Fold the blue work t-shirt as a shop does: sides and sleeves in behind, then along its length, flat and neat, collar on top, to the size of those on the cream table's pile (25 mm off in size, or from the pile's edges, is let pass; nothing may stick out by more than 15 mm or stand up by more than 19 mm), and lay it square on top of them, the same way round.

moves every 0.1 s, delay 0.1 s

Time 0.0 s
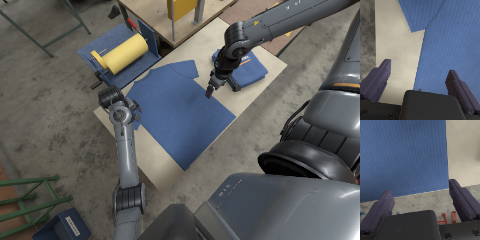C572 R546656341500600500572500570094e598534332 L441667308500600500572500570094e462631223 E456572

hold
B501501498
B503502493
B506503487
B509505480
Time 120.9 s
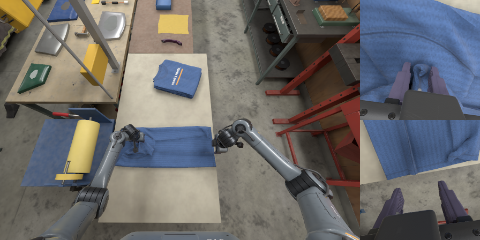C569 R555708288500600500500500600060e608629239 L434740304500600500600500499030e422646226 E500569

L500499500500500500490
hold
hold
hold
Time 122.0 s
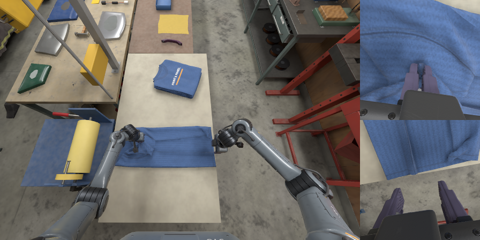C569 R555708288500600500500500600060e608630239 L434740304500600500600500499010e422646226 E500569

hold
hold
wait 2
L500500500500500500490
hold
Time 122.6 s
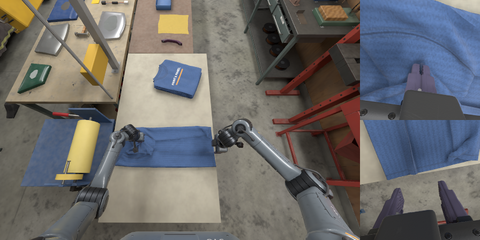C569 R555708288500600500500500600060e608630239 L434740304500600500600500499004e422646226 E500569

hold
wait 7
L500499502
L499497504
L498494506
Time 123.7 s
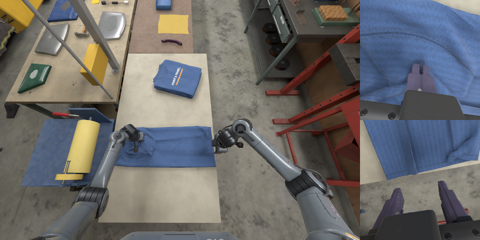C569 R555708288500600500500500600060e608629239 L434739305500600500600500499004e422646227 E500569

L498493507500499500500
L498494509
L498496510
L497498510500500499500
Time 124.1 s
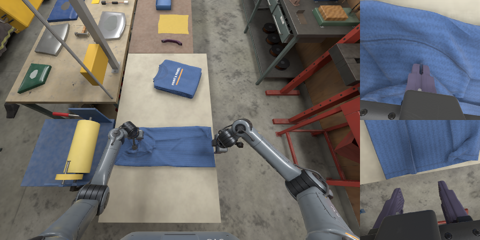C569 R555708288500600500500500600060e608629239 L433737308500600500600500500004e422645229 E500569

L497500510
L497501511
L498501511
L498502508
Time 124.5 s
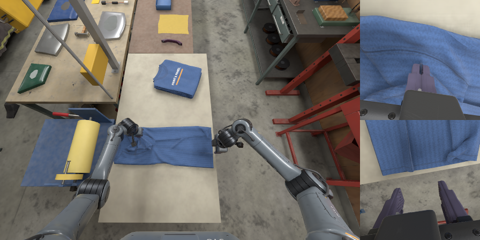C569 R555708288500600500500500600060e608630239 L431737313501600500600499500004e422644234 E500569

L498502505
L499501503
hold
hold
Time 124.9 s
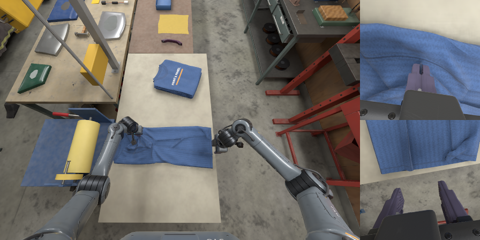C569 R555708288500600500500500600060e608630239 L431737315501600500600499500004e423643237 E500569

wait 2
L500502500
L500504500499500501536
L499504500
L500504500
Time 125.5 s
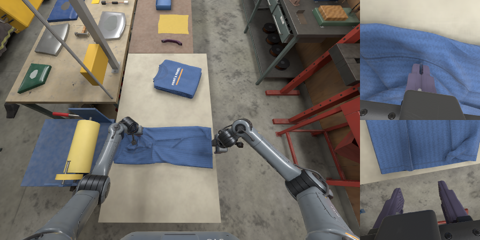C569 R555708288500600500500500600060e608629239 L431738315500600500600500500004e423642238 E500569

hold
hold
hold
L500499500
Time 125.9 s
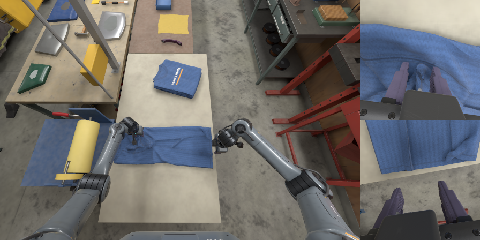C569 R555708288500600500500500600060e608630239 L431739315500600499600500500040e423642238 E500569

L499492499
L499484499
L498482497
L498483494
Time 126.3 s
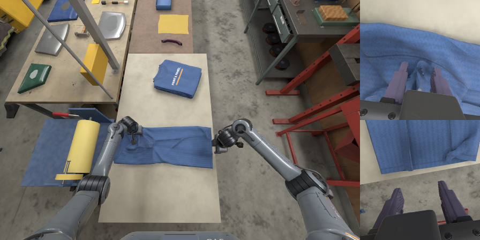C569 R555708288500600500500500600060e608630239 L430735314500600499600500500040e423643236 E500569

L498489488
L497495482
L497499480
L498500483
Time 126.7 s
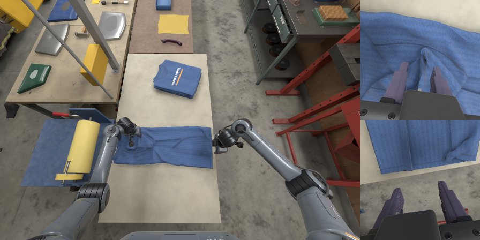C569 R555708288500600500500500600060e608630239 L430730309500600499600500500040e423645229 E500569

L499500491
hold
L500500500
hold
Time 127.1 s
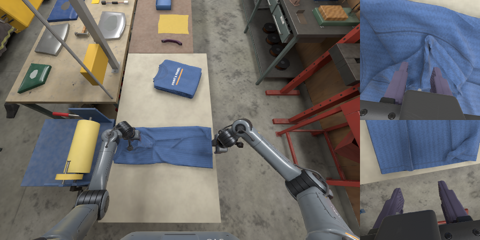C569 R555708288500600500500500600060e608630239 L429730305500600499600500500040e422646224 E500569

hold
hold
L500500498
L500500495
L500501492
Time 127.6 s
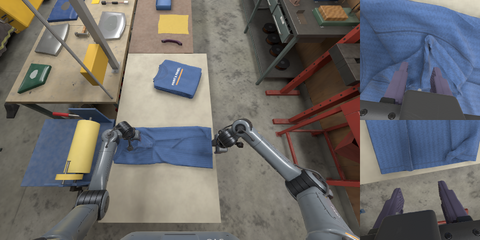C569 R555708288500600500500500600060e608630239 L429730304500600499600500500040e422647224 E500569

L500502490501501500500
L500503490
L501504491
L501506495500500499500
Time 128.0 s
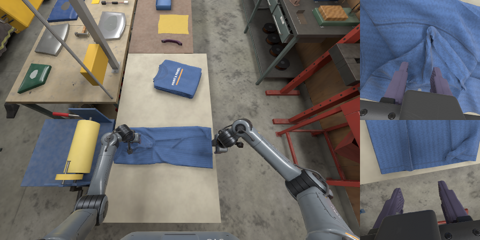C569 R555708288500600500500500600060e608629239 L429731300500600500600500500040e422647220 E500569

L501508499
L500510501
L501512502
L501512501
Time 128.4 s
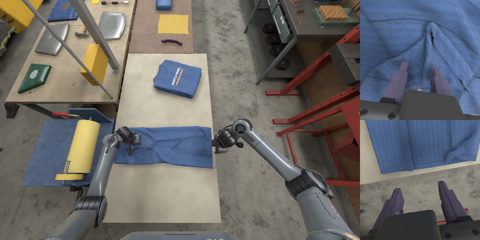C569 R555708288500600500500500600060e608630239 L429734299501600500600499499040e421647219 E500569

L500511502
L500510504
L501509506
L501506507
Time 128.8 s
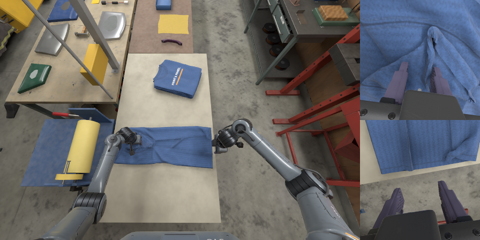C569 R555708288500600500500500600060e608629239 L430740300500600500600500500040e420646222 E500569

L501503508
L501501508
L501501507
L501500508
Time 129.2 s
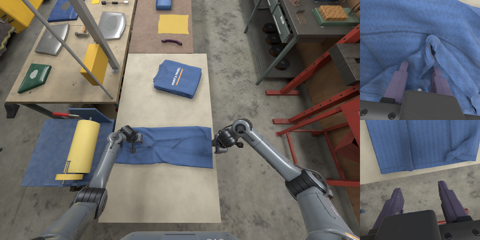C569 R555708288500600500500500600060e608630239 L430741303500600500600500499040e421646227 E500569

L501500509
L501500510
L501500510
L502500510
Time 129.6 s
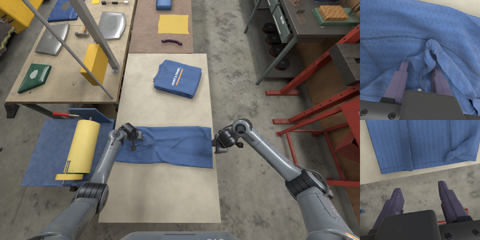C569 R555708288500600500500500600060e608630239 L430742307500600500600500500040e422645231 E500569

L502500511
L502500510
L501500509
L501500506
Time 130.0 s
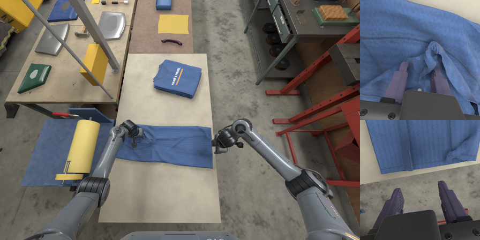C569 R555708288500600500500500600060e608630239 L431742312500600500600500499040e423643236 E500569

L501500504
L500500502
L500499501
L500495502
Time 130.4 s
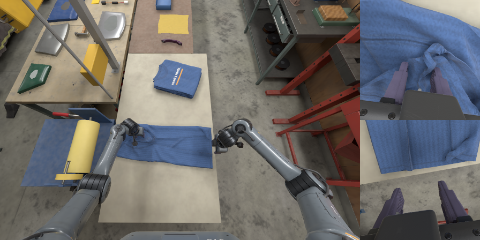C569 R555708288500600500500500600060e608630239 L431742314500600500600500499040e423642238 E500569

L500489502
L500482502
L500479500
L500478498e498503491
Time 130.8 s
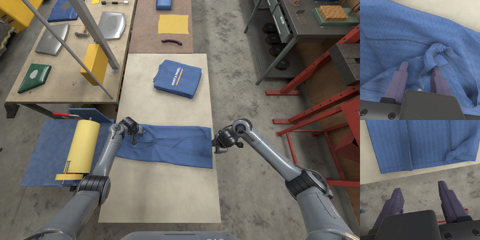C569 R555708288500600500500500600060e608630239 L431737315500600500600500499040e423643236 E500569

L500478494
L499479489
L499481485
L499486486
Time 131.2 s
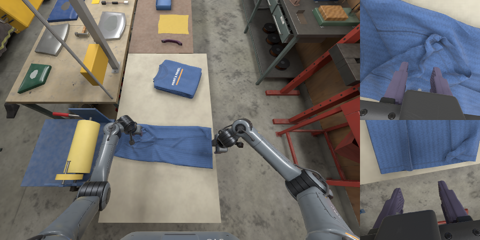C569 R555708288500600500500500600060e608629239 L431727312500600501600500500040e423645230 E500569

L499490489
L499495493
hold
hold
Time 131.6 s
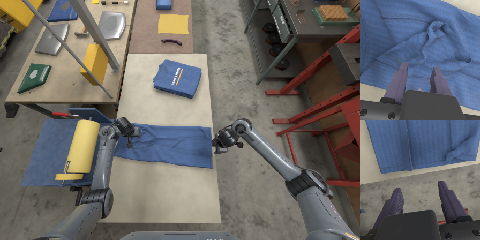C569 R555708288500600500500500600060e608629239 L431722307500600500600500499040e426647225 E500569

hold
hold
R499501499500500500480 L501500502500497500505
R499503499e502497503 L501500504500494500500
R499504498e503495504 L501500505500492500500
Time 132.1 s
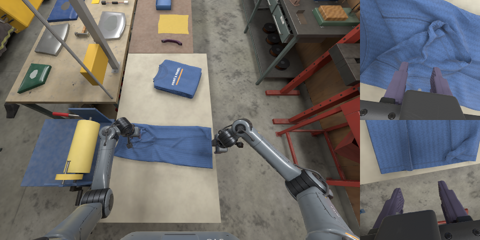C569 R555708288500600500500500600060e608630239 L431722307500600500600500501040e426647225 E500569

R499505498e503496503 L502500507500489500500
R498507497e502498502 L502500508500486500500
R497508497e501498502 L502500508500484500500
R497509496e500498501 L502501509500483500500
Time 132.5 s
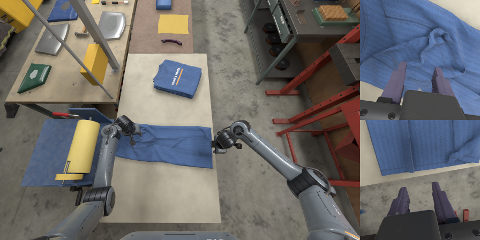C569 R554711287500600500500500600040e610628241 L432722310501600500598499518045e428647227 E500569

R497510495e500499500 L502501509500483500500
R497511495e499502499 L503501508500483500500
R497511496e498503498 L503501508501484501500
R497512496 L502501508501484501500
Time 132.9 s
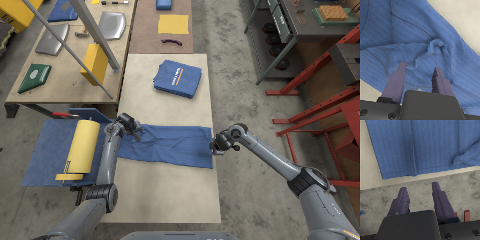C569 R553715285500600500500500600040e610628241 L433723314501600500590499543045e430647229 E500569

R497511496 L501501507500483500500
R497511497 L501502507500483500500
R498512497 L501502507500484500500
R498512497 L502502507500484500500
